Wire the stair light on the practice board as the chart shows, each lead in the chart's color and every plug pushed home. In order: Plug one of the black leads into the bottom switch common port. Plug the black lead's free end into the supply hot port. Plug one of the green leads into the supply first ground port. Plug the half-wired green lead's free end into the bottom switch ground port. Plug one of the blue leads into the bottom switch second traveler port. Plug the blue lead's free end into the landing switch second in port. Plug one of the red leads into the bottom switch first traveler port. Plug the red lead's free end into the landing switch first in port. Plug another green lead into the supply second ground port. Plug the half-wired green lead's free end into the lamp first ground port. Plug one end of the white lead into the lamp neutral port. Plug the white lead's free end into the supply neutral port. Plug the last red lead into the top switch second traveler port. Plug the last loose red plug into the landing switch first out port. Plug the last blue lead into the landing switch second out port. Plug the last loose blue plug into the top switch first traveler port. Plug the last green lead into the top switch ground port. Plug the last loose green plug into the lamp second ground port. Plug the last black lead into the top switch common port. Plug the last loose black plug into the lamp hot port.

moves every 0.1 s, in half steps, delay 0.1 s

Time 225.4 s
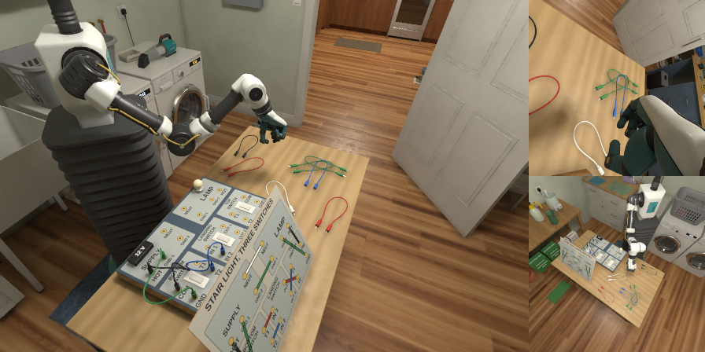C542 R514660473497593464578525558010t517529606i518565608m506543574r490540566l479539559e432652463

B514491559
R496496502 B512492551
B509494542
B506496531
B504497521
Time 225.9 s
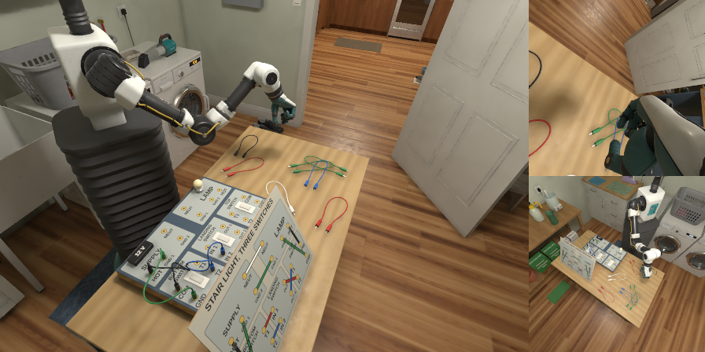C542 R524660504504593464565525572010t517529606i518565608m506543574r490540566l479539559e446652479

B502498509
hold
hold
hold
hold
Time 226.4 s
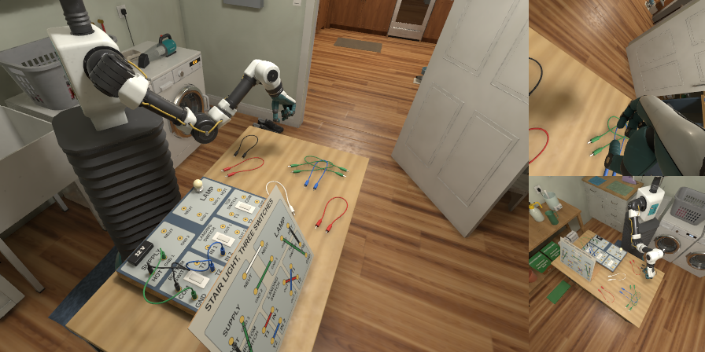C542 R524660508505593464563525573010t517529606i518565608m506543574r490540566l479539559e448652482

R491518492501492506500
R483544479504482512500
R470570462506472519500
R460584453510464524500
R447588447512460528500
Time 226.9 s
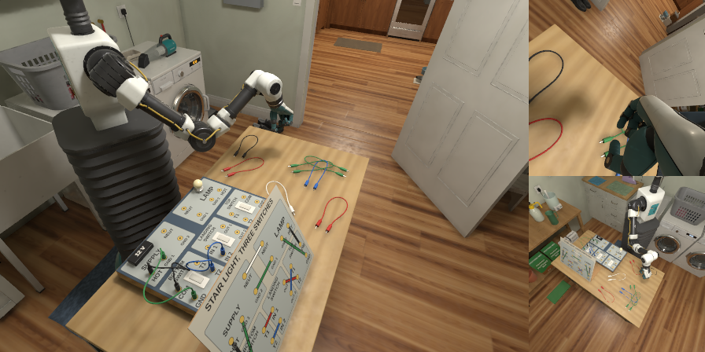C542 R520672502501595467548528583010t517529606i518565608m506543574r490540566l479539559e447655473

R436580444516460530500
R425568444517460531500
R415554444519460532500
R406540446520462535500
R401526447521466536500
